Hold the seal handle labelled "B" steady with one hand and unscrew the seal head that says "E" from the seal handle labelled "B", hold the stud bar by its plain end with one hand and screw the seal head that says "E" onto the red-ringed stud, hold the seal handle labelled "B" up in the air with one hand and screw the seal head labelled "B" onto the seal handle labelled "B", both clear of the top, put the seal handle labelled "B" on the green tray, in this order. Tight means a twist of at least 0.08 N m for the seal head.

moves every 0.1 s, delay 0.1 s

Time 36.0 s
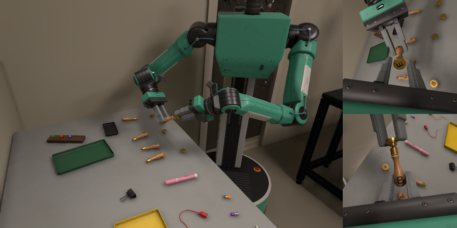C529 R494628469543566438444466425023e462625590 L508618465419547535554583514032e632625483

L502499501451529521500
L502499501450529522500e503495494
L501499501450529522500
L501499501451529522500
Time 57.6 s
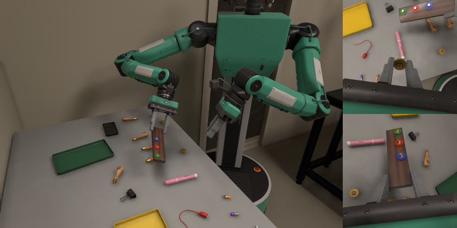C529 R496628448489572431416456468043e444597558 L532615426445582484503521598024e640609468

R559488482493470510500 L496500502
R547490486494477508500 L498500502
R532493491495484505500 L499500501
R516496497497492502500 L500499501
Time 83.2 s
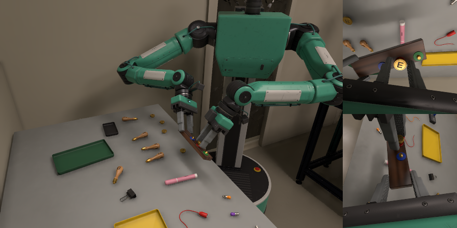C529 R514625443503566425434445448043e448602550 L526624425444581484541510409032e647586458

L501499502533451509500
L501498501533451510500
L502499501533451510500
L502499501533451510500
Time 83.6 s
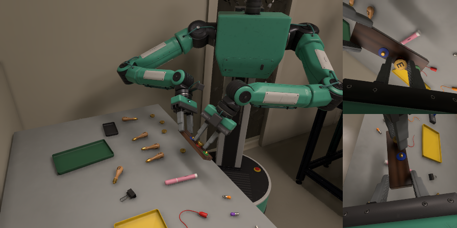C529 R514625443503566425434445448043e448602550 L526624425444581484579547461032e646593460

L501499501533451509500
L500499501533451509500
L501499501533451509500
L501499501533451510500
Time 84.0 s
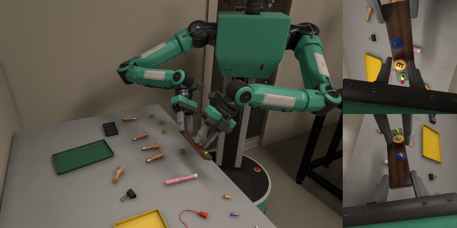C529 R514625443503566425434445448043e448602550 L526624425444582484570556543032e643600463

L501499501533451510500
L501499501533451510500
L501499501526462507482
L501499502513480504500
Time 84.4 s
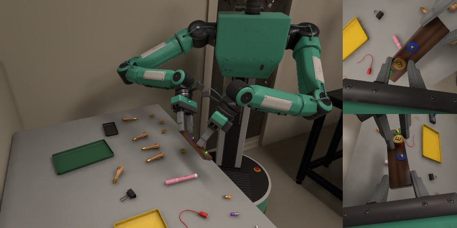C529 R514625443503566425434445448043e448602550 L526624425444581484517530594029e640607468

hold
hold
L501499501493511498500
L501499501480529494500
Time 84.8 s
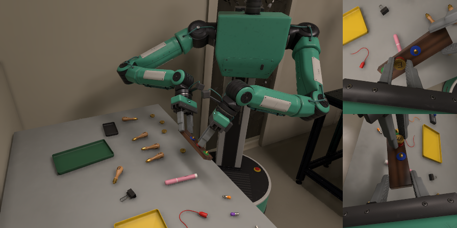C529 R514625443504566425435445448043e448601550 L526624425444581484517530594024e640607468

L501499501471542492500
L501499501468547491500
L501499501467548491500
L502499501467548490500
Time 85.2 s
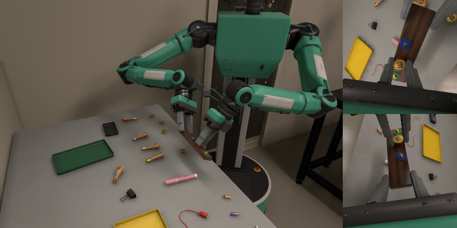C529 R514625443503566425435445448043e448602549 L526624425444581484569557544024e643600463

L502499501468548490500
L501499501468548490500
L501499501468548491500
L501499501467548491500
